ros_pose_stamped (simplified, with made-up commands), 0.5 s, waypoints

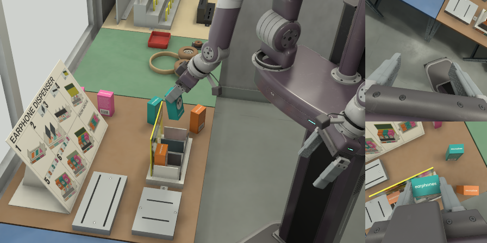R 333 -330 1063, 26 -47 -84, -87 -49 1, 51. L 327 204 1164, 38 -21 -90, -48 -88 0, 94. Base. Camera 1106 651 1958, -50 -60 -63, -79 61 5
right_pose: {position: {x: 0.3330, y: -0.3301, z: 1.0627}, orientation: {x: 0.830, y: -0.481, z: 0.242, w: 0.144}}
right_gripper: {position: 0.0506}
left_pose: {position: {x: 0.3270, y: 0.2043, z: 1.1641}, orientation: {x: 0.944, y: -0.242, z: 0.216, w: 0.056}}
left_gripper: {position: 0.0940}
base: {forward: 0.0000, left: 0.0000, turn_left: 0.000}

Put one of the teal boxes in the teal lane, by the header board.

right_pose: {position: {x: 0.3762, y: -0.2871, z: 1.0169}, orientation: {x: 0.853, y: -0.367, z: 0.341, w: 0.144}}
right_gripper: {position: 0.0486}
left_pose: {position: {x: 0.3272, y: 0.2046, z: 1.1637}, orientation: {x: 0.944, y: -0.242, z: 0.216, w: 0.057}}
base: {forward: 0.0000, left: 0.0000, turn_left: 0.001}
